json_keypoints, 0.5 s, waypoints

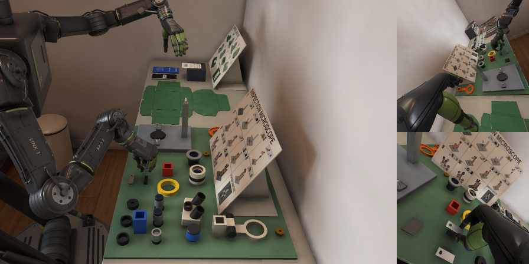R 398 -162 64, -1 -1 -100, 98 -21 -1, 4, tips 15 32 124, 16 58 125, 7 44 65, -10 41 57, -22 41 52. L 566 312 313, 6 -17 -98, -31 93 -18, 96, tips 15 12 123, 21 -106 124, 4 -106 125, -13 -107 122, -28 -104 102. Base. Camera 322 -1031 778, 23 81 -54, 97 -24 6
{"right": {"points": [399.6, -161.0, 183.9, 386.7, -159.7, 64.1, 409.7, -164.7, 63.8], "thumb": [15.4, 32.3, 123.9], "index": [15.8, 58.1, 124.8], "middle": [6.5, 43.6, 65.1], "ring": [-9.8, 40.7, 57.2], "little": [-21.6, 40.5, 52.4]}, "left": {"points": [559.3, 332.7, 430.6, 548.3, 366.5, 302.1, 584.2, 258.2, 322.9], "thumb": [15.1, 12.0, 123.1], "index": [21.1, -105.7, 124.2], "middle": [4.0, -106.2, 125.3], "ring": [-12.5, -106.9, 121.5], "little": [-28.1, -104.4, 102.2]}, "base": [0.0, 0.0, 0.000]}

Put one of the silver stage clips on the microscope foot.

{"right": {"points": [435.9, -30.1, 205.3, 424.1, -29.7, 85.5, 443.6, -33.9, 85.2], "thumb": [17.2, 45.0, 120.2], "index": [18.3, 46.2, 120.8], "middle": [6.6, 45.0, 63.1], "ring": [-10.2, 42.0, 56.1], "little": [-21.8, 42.2, 50.8]}, "left": {"points": [560.1, 334.1, 429.8, 549.0, 367.8, 301.3, 584.9, 259.5, 322.1]}, "base": [0.1, 0.0, 0.000]}
